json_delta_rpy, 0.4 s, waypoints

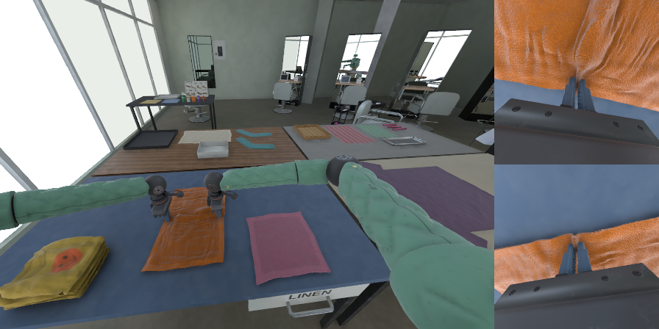R 712 63 816, 0 0 -100, -100 1 0, 6. L 715 307 816, -1 0 -100, -100 1 1, 7. Base. Head -7 33. Camera 151 -8 1474, 83 -10 -55, -12 -99 0

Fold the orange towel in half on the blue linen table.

{"right": {"position": {"x": 2.2, "y": -0.3, "z": -2.5}, "rotation": {"roll": 0.0, "pitch": -0.1, "yaw": 0.0}}, "left": {"position": {"x": 3.0, "y": -0.1, "z": -2.7}}, "base": {"forward": 0.0, "left": 0.1, "turn_left": 0.0}}
